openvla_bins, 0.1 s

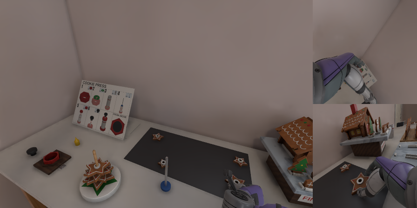R 319 319 566, 3 29 96, 100 2 -4, 27, tips 16 17 125, 16 75 125, 6 44 74, -10 40 66. L -314 -153 213, 64 8 76, 72 30 -63, 96, tips 15 12 123, 21 -106 124, 4 -106 125, -13 -107 122. Base. Camera 549, 0 -90 -44

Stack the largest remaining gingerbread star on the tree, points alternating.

128 126 127 128 128 128 28 128 131 128 128 126 128 128 128 128 128 128 128 128 128 128 128 128 128 255 128 128 128 128 128 128 128 128 128 128 128 128 128 128 128
